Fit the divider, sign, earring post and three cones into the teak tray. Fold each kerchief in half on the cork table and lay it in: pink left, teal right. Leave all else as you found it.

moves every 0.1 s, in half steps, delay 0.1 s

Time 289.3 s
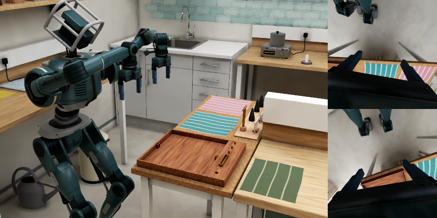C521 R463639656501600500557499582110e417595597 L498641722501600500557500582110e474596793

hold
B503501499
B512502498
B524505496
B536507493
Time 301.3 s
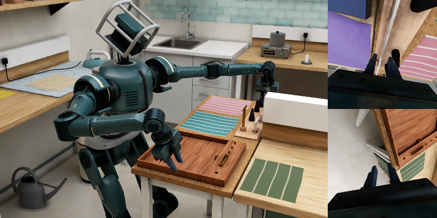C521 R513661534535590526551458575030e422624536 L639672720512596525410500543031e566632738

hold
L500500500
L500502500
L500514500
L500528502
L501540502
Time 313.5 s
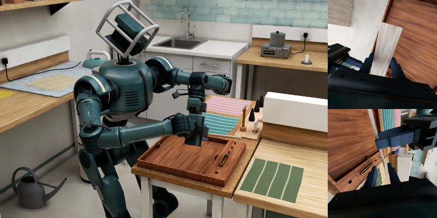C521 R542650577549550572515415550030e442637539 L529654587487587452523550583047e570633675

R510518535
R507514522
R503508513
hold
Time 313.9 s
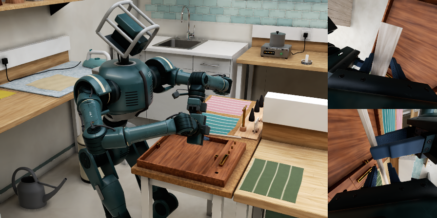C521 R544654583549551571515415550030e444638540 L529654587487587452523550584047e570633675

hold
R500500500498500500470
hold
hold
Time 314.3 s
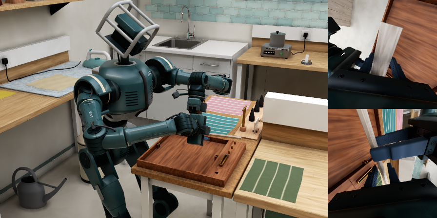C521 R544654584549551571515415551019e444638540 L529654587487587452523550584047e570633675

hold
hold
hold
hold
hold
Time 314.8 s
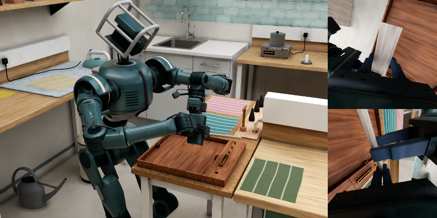C521 R544654584549551571515415551005e444638539 L529654587487587452523550584047e570633675

L500500500500500500514
hold
hold
hold
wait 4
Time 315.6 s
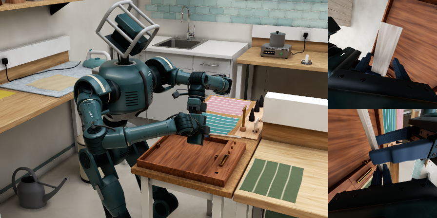C521 R544654584549551571515415551005e444638539 L529654587487587452523550584061e570633675

L500496502
L501488506
L505474515
L510456527
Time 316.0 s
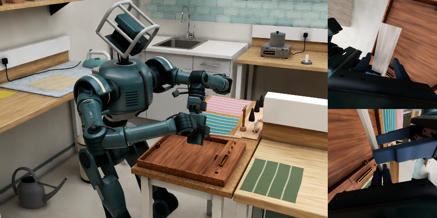C521 R544654584549551571515415551005e444638539 L529651589487587452523550584061e571631676

R498502501498500501500 L519452543500498500496
R495504505493502503500 L529462560500498498500
R491508510486502505500 L538484573501500496493
R486512515479504510500 L547506581501500494500
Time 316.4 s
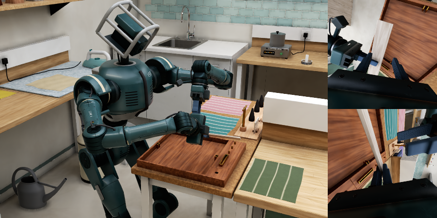C521 R543655585548556568517418555005e443636539 L535643601489587452523550584050e574628687

R483516521473504510500e499460496 L554522586503498495493
R482518525469504511500e501452496 L554528586503498495500
R480520524466504513500 L553528588503498495493e495510610
R478520524466504513500 L554528586503498495500
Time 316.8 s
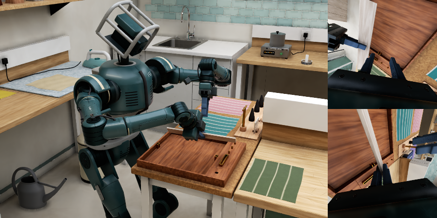C521 R540659590545573552526434571005e444627539 L547649620493588453524547585036e575632709

R479518522466504513500 L556526587503498495495
R479518522468504513500 L556528587503498495500
R479516522469504511500 L556526587503498495500
R478516524467504511500 L554526586501498494500
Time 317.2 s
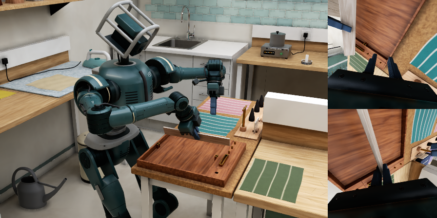C521 R535663595539587531533456583005e449618540 L559654639497589455525545586031e568632734

R479516522466506513500 L552526584501498494500
R479516522466506513500 L551524582503498495500
R479516522468504513500 L542520567503500497500
R477516519469504511500 L530514548501500496500
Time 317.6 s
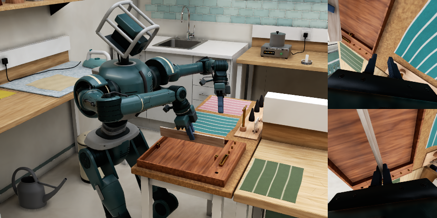C521 R530666600531595506540481590005e458610546 L569659656501590456526543587031e556628752

R482518516473504510500 L516508526
R487524513478504507500 L508504510
R489526510485502505500
R495522505493500503500
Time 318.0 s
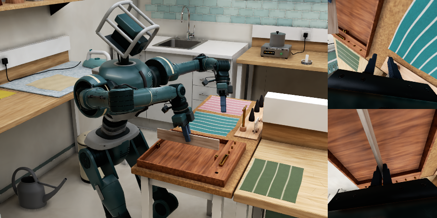C521 R527671603526596489543499590005e466606552 L572661659502590456526542587031e554626755

R498516501
hold
hold
R500500502
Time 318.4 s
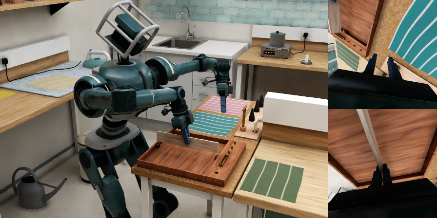C521 R527673603525596489543499591005e467607552 L572661659502590456526542587031e554626755

hold
R502502500502500499500
R503506503505502495500
R503508503508502494500
R502510500
R500510498
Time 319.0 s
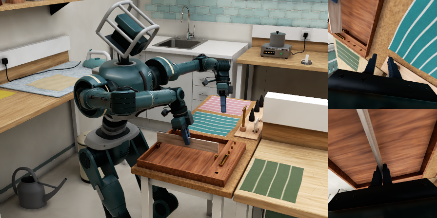C521 R527675604528596492543495590005e466609550 L572661659502590456526542587031e554626755

R500508500
R500506500
R499504498
R497504497498498500500
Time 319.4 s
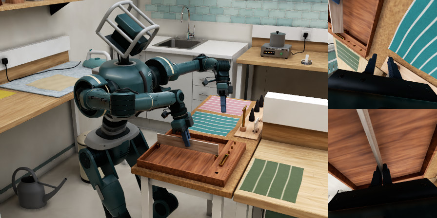C521 R527676604528596493543494590005e466610550 L572661659502590456526542587031e554626755

R494504499496498501500
R496504501491498504500
R499504504488500506500
R499502504490500506500
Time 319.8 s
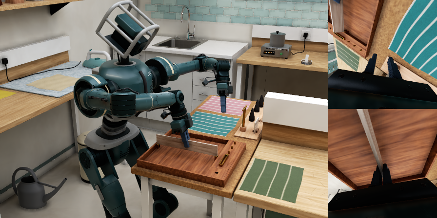C521 R527677603526596489543499590005e468609552 L572661659502590456526542587031e554626755

R501502504
R501504506499498504500
hold
R499506504502498500500
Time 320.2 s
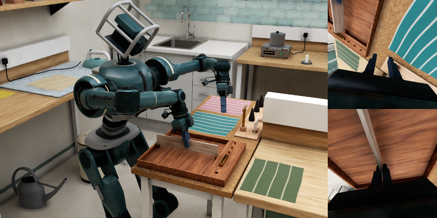C521 R527678604523596485542504591005e470608554 L572661659502590456526542587031e554626755

R500508502506498499500
R500512500509500498500
R500516498507500497500
R500518498
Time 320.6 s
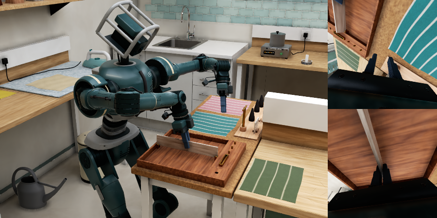C521 R527680604524596489542500591005e469611552 L572661659502590456526542587031e554626755

R500518500
R500512500
hold
R500504500502500500500
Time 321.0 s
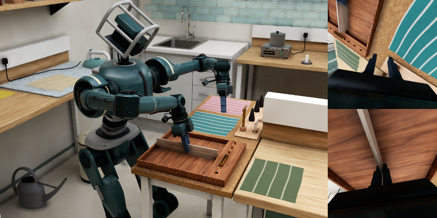C521 R527682604525596489542500591005e469612552 L572660659502590456526542587031e554626755

hold
hold
R500504500500500500517 L510488502504500499504
R500502500 L522474503507502497521
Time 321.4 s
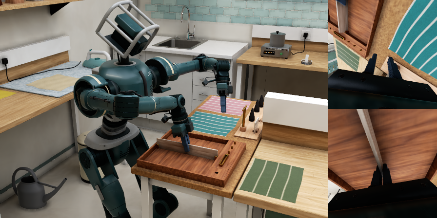C521 R527682604525596489542499591006e469612552 L572660659502590456526542587031e554626754

R502494500 L540460503510504494500
R500480500 L558450505514506491530
R499460498 L570456508519506490500
R494440492502502500500 L578466508521506489530e540500444
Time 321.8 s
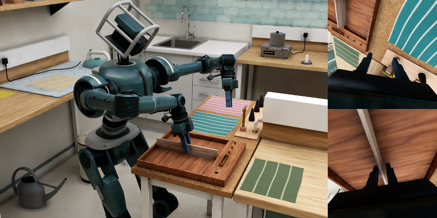C521 R527680604525596489542499591022e468610552 L582651660505593464531533589065e561629745

R483428484504502501500 L578482508521508489500
R474422471506502499500 L578494508519508488519
R465426455511502498503 L580512508520508486500
R460436443513504497504 L578528510520506486500
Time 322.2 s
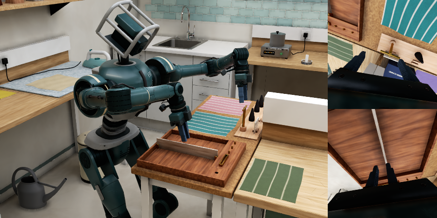C521 R523664599526596493543495590023e456604546 L599648662511597478538517591098e567629735

R461444431515504497500e398496462 L570548508519506488500
R464452426515504497500 L558560507516506491500
R470462419515504497500 L538566505510504494500
R473470412517504498503 L522566503505502495500
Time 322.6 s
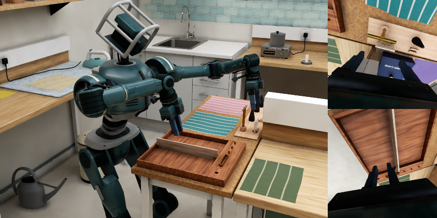C521 R514652584528596503546484588026e435605539 L613658664517598490543502590098e569631731

R478482411517506498500 L508548502
R483492406515506495500 L502532500
R489504405515504495500 L500514500
R498512405515504497500
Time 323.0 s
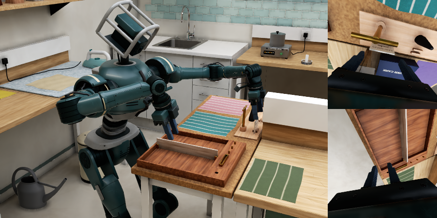C521 R510649564531594513548472583029e420612537 L614668664518598491543500590098e569633732

R503524406515506497500e482520498 L500500500
R507532409515504497500e492516498
R509538418511504496500
R512540429509504498500
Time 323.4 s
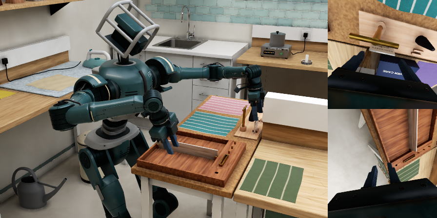C521 R510654544534591523550462578029e418617537 L614668664519598491543500590098e568633732

R514534450506502499500
R511524470502502499500
R505512487
R501502496500500500500
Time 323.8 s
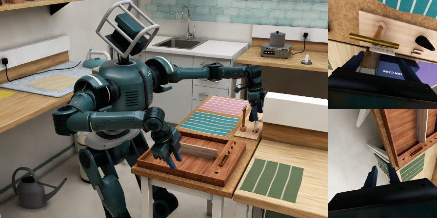C521 R513661534535590526551458575029e421620536 L614668664519598491543500590098e568633732

hold
hold
L500510498
L500520498
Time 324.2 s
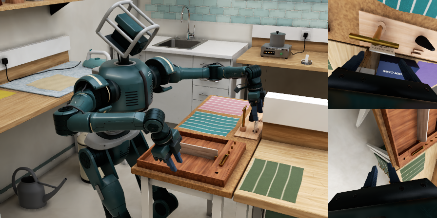C521 R513661534535590527551458575029e421620536 L614668664519598491543500590098e568633732

L500536498
L499544498
L499546498
L498540500
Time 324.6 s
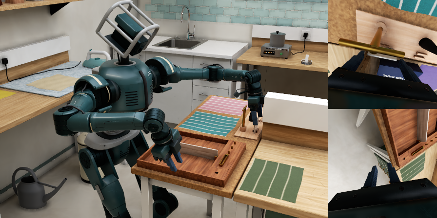C521 R513661534535590527551458575029e421620536 L614676663519598491543500590098e568636733

L500526500
L500512500
L500504500
hold
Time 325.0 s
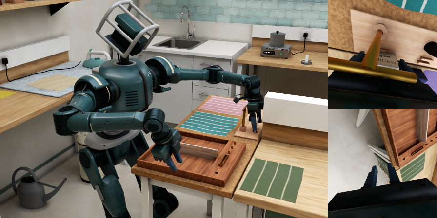C521 R513661534535590527551458575029e421620536 L614681663519598491543500590098e568637733

hold
L500500500500500500460
L500500500500500500460
L500500500500500500460
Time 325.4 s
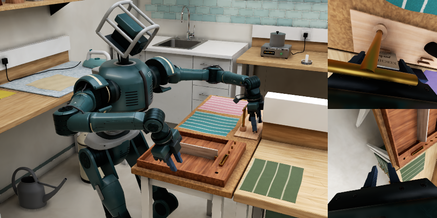C521 R513661534535590527551458575029e421620536 L614681663519598491543500590086e568637733

L500500500500500500460
L500500500500500500460
L500500500500500500490
L500500500500500500490
L500500500500500500490
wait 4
L500490500
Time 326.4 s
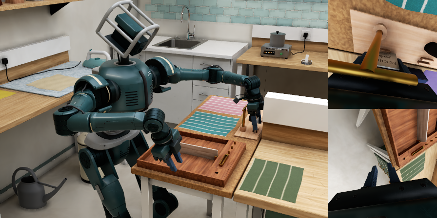C521 R513661534535590527551458575029e421620536 L614681663519598491543500590079e568637733

L499478498
L493466486
L484460472
L469464450
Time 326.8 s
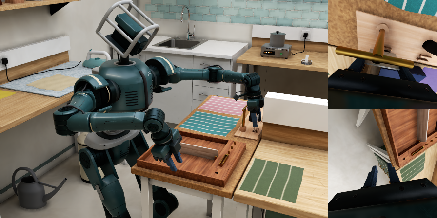C521 R513661534535590527551458575029e421620536 L613674660519598491543500590079e569635731

L457474430
L450482416
L447488412
L445488409
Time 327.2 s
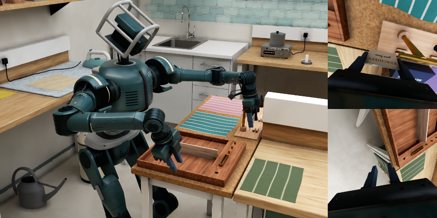C521 R513661534535590527551458575029e421620536 L602670643519598491543500590079e573636718

L445488409
L447490412
L447490412
L447490412
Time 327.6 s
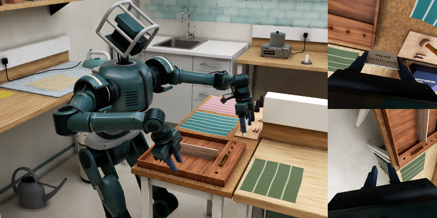C521 R513661534535590526551458575029e421620536 L590667624519598491543500590079e575637700

L445488411e496480413
L445490411e492470420
R500500500 L445488409e485472414
L445488409
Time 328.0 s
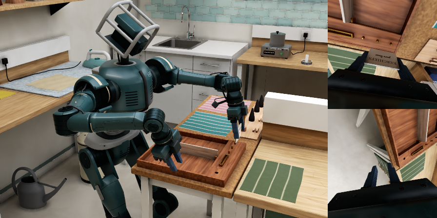C521 R513661534535590526551458575029e421620536 L579665604519598491543500590079e573632681

L445490411
L447490412
L448492416
L457500430
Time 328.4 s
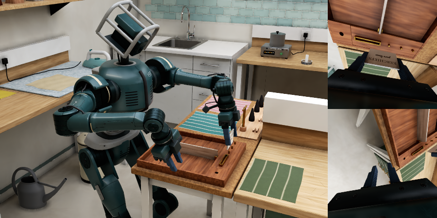C521 R513661534535590526551458575029e421620536 L567663585518598491543500590079e565628662

L467512447
L483518469
L493518488
L499512498
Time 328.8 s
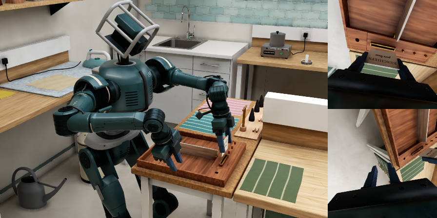C521 R513661534535590527551458575029e421620536 L562666577519598491543500590079e560629655

hold
hold
hold
L500514500496498507500
L500526500495498513500
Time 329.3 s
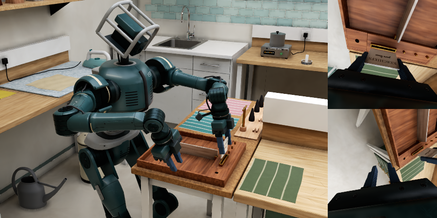C521 R513661534535590527551458575029e421620536 L562668577517598490543502590079e561630656

L502524500
L502514500
L500508500
L500506500
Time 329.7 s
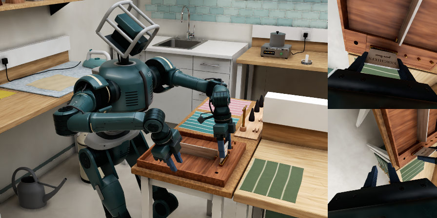C521 R513661534535590527551458575029e421620536 L562671577513599489542505591079e561632657

L502504499
L504504499
L506506499
L508506500
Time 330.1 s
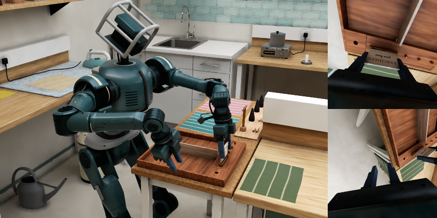C521 R512661534535590527551458575029e421620536 L562671577513599489542504591079e561632657

L506508501499502496500
L501508504500502492500
L500508502502500490500
L498510500504498493500
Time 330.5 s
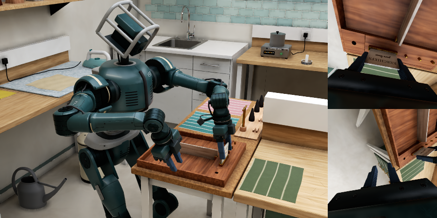C521 R513661534535590527551458575029e421620536 L563673578517598489543502590079e561633657

L498512500
L498514500502500499500
hold
L498506500
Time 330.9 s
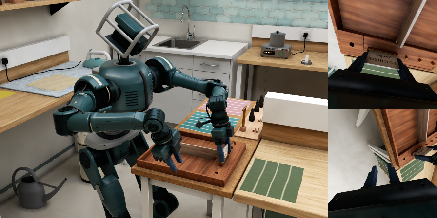C521 R513661534535590526551458575029e421620536 L562675578519598491542500591079e561633656

hold
hold
L498506500502500500512
hold
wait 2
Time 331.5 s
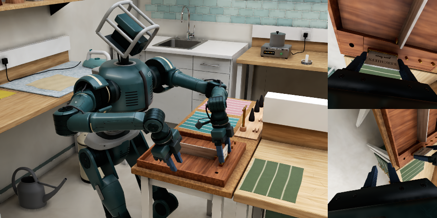C521 R513661534535590527551458575029e421620536 L562676577519598491542500591091e560633656

L500494500
L500486498
L500470502
L497448505
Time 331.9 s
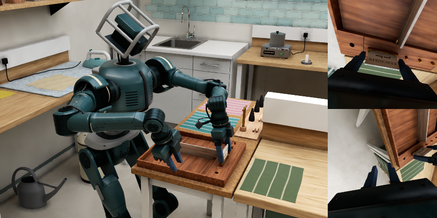C521 R513661534535590527551458575029e421620536 L562674577519598492542500591091e560632656

L492432519498500500496e508476508
L486430536499500498500e520468527
L481436557497500495493e530446548
L478444577497500493500e535430568
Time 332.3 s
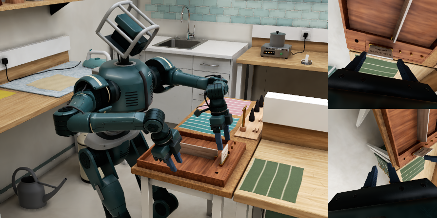C521 R513661534535590527551458575029e421620536 L560660583520597490542500591083e564623661

L481456592497500493491e535440580
L486462595498500491500e529450585
L493468599498500491491e524456590
L500470598496500491500
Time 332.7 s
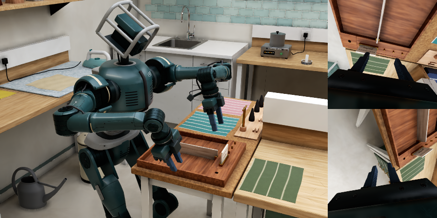C521 R513661534535590527551458575029e421620536 L556650602527595487543500590066e571612679

L505476602496500491490
L511482601496500491500
L521488602496500491489
L528494599496500491500
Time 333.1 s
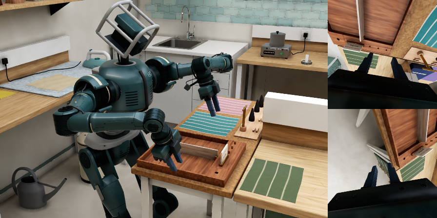C521 R513661534535590527551458575029e421620536 L558645624534593483543501590048e574611701

L537502597496500489492
L546508595496500489500
L551516590496500489500
L557524583496500489500
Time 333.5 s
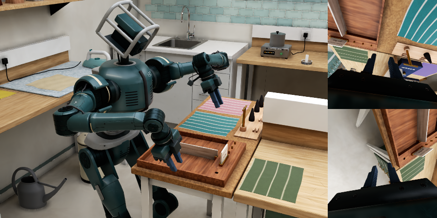C521 R513661534535590527551458575029e421620536 L566646645541589480543501590036e570616727

L564530579496500489500
L568534571496500491500
L568540561496500491500
L569544549496500491500
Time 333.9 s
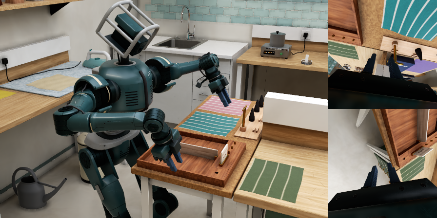C521 R513661534535590527551458575029e421620536 L580653661548585477543500590036e559623749

L560538534497500493500
L543528520499498496500
L524518510499498498500
L509506504
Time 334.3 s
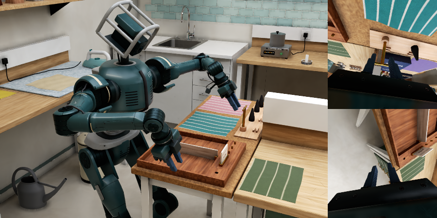C521 R513661534535590527551458575029e421620536 L591660668552582476543500590036e553625755

hold
hold
hold
L505510495
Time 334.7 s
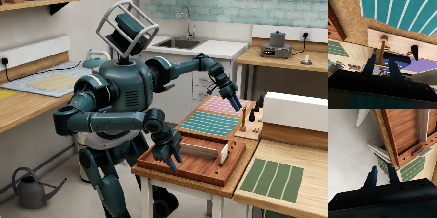C521 R513661534535590527551458575029e421620536 L592660668552582475543500590036e553625755

L514524493
L526542487
L533554483
L532554485
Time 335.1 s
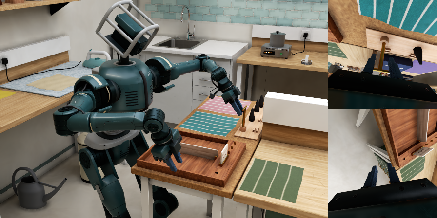C521 R513661534535590527551458575029e421620536 L597669666552582476543500590036e556626753

L527544488
L518530492
L510516494
hold
